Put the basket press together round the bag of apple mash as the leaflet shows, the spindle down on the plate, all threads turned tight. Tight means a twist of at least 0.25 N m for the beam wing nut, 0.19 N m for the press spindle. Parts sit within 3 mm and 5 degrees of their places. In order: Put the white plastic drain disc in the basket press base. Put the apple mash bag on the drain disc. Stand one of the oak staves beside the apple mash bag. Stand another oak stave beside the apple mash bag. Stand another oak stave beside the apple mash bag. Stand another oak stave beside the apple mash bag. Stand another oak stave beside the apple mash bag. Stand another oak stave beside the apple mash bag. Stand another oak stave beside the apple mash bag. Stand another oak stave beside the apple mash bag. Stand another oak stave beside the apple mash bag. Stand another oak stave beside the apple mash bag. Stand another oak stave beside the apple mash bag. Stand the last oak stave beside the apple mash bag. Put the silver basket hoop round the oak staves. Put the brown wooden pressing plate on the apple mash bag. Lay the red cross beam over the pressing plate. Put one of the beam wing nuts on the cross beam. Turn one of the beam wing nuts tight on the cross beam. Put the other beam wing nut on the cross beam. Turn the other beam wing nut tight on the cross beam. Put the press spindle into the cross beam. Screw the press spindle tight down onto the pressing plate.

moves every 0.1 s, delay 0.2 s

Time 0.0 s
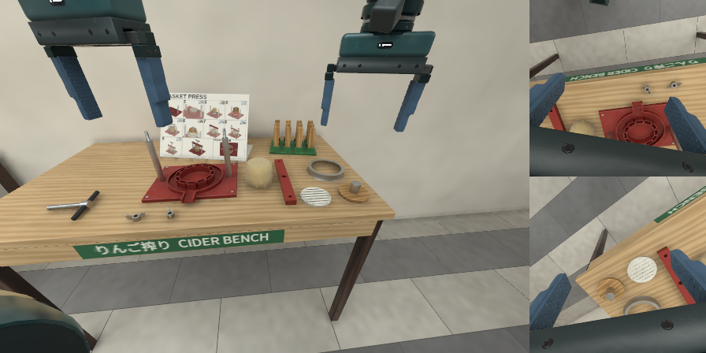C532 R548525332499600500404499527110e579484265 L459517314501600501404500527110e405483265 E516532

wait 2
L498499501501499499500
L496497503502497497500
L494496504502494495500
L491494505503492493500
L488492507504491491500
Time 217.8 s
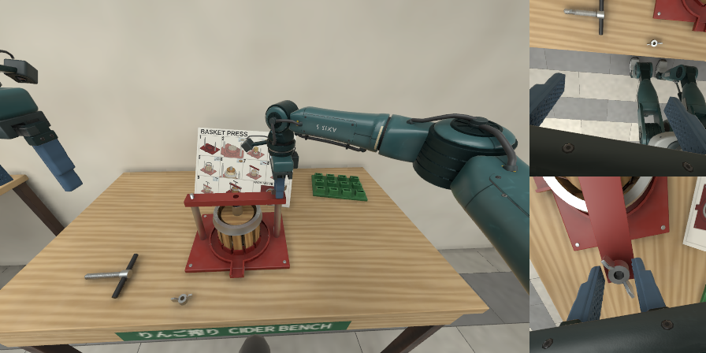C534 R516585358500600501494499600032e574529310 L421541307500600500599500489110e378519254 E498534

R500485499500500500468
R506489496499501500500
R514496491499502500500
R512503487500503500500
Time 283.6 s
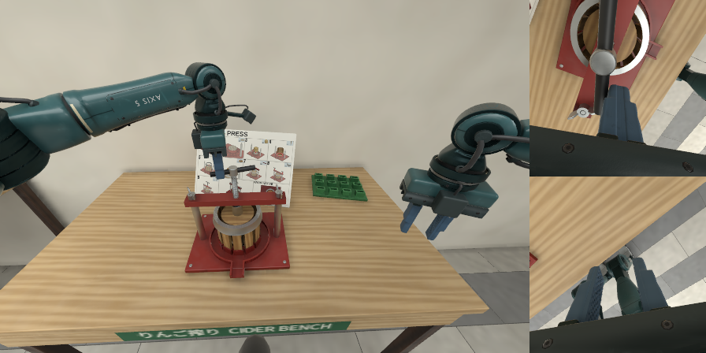C534 R583577314500600500591500459034e634525260 L479564350500600500522500402009e424522300 E498534

L515503514
L509510508
L504515504
L501515501
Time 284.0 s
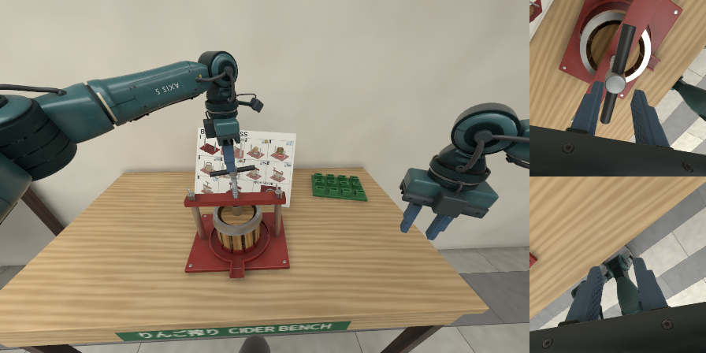C534 R583577314500600500591500459034e634525260 L485564356500600500530500405042e433522303 E498534

L500511500
L500506500
hold
hold
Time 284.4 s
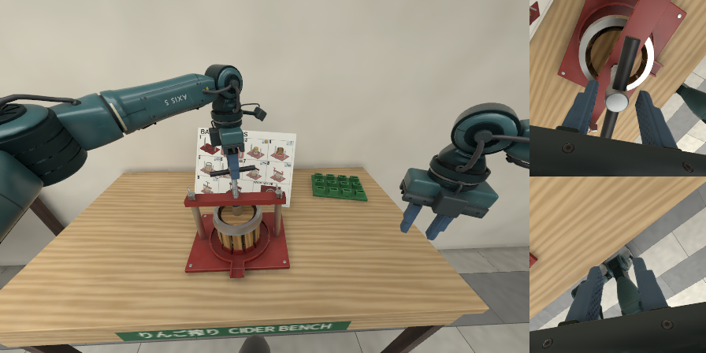C534 R583577314500600500591500459034e634525260 L485569356500600501530501405042e432524303 E498534

L499500500500500500467
hold
L500500500
hold
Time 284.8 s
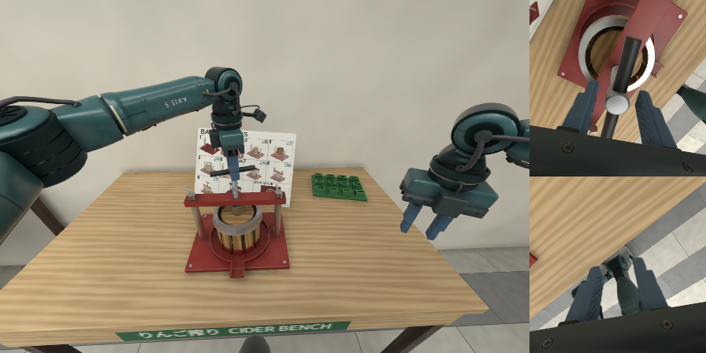C534 R583577314500600500591500459034e634525260 L485569356500600501530501405033e432524303 E498534

hold
hold
L501500499500504500500
L501500499500519499500
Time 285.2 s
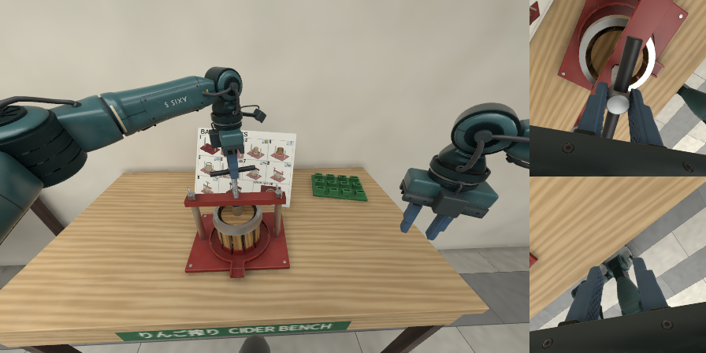C534 R583577314500600500591500459034e634525260 L485569356500600501530501405023e432524303 E498534

L501500499500535499500
L500499499500542499500
L501499499500542499500
L501499499500536499500e500498500
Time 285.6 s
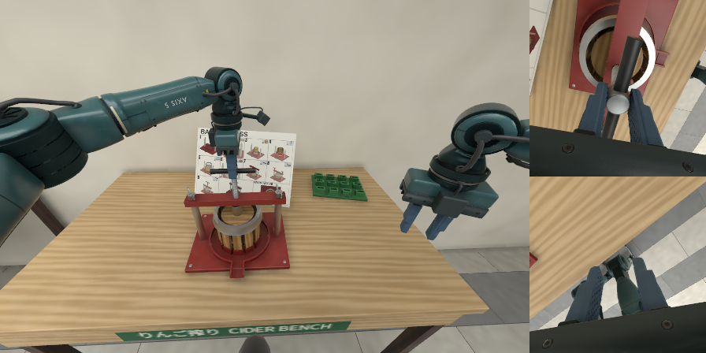C534 R583577314500600500591500459034e634525260 L485569356500600501488501401023e432525303 E498534

L501499499500530499500
L501499499500524499500
L500499499500520499500
L500499500500517500500
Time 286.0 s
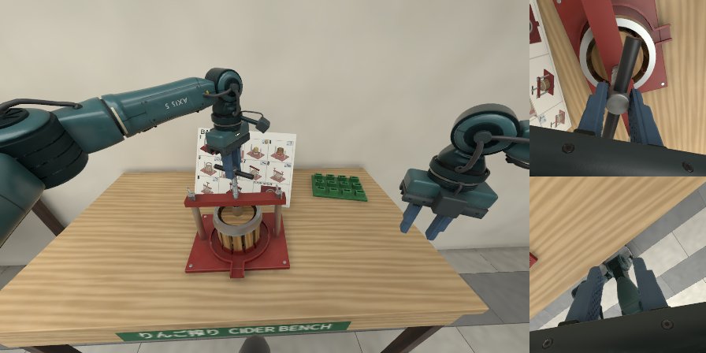C534 R583578314500600500591500459034e634525260 L485570356500600501446501416023e432525303 E498534

L500499500500514500500
L500499500500509500500
L500499500500505500500
L500499500500503500500
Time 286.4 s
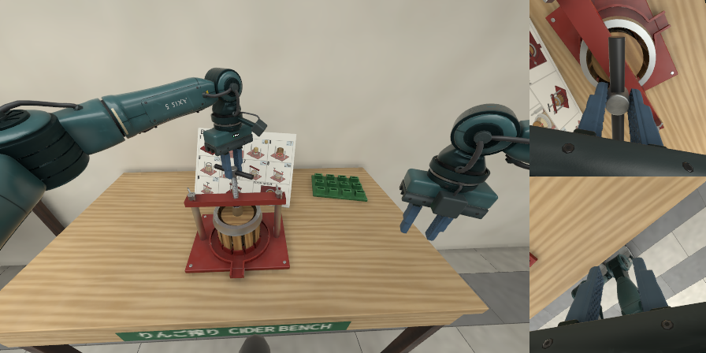C534 R583578314500600500591500459034e634525260 L485569356500600500431500428023e432526303 E498534

L500499500500502500500
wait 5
L499498500
hold
hold
L499498500500501500521
hold
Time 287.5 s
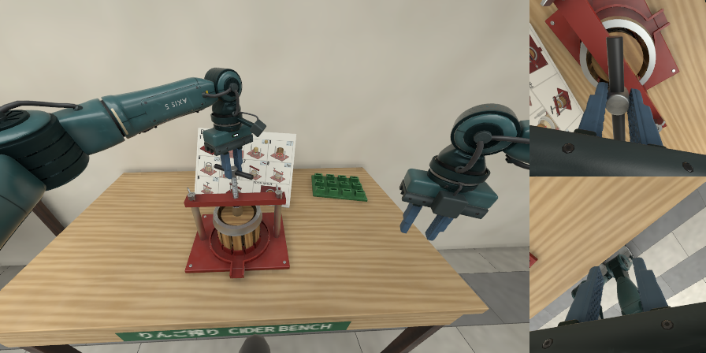C534 R583578314500600500591500459034e634525260 L485569356500600500430500429023e432526303 E498534

hold
hold
L501498500
L501488499
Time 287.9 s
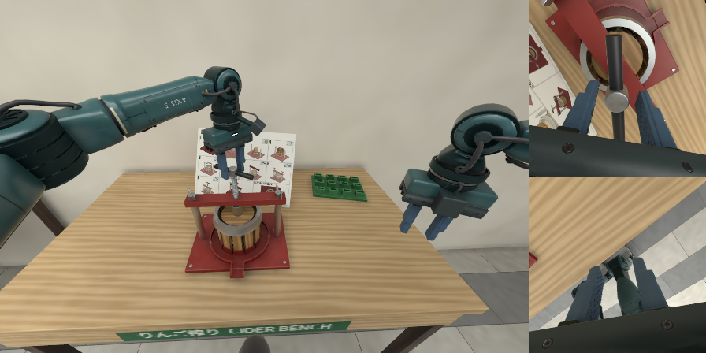C534 R583578314500600500591500459034e634525260 L485569356500600500429500430044e432525303 E498534

L499479497
L494478489
L488483479
L481488467
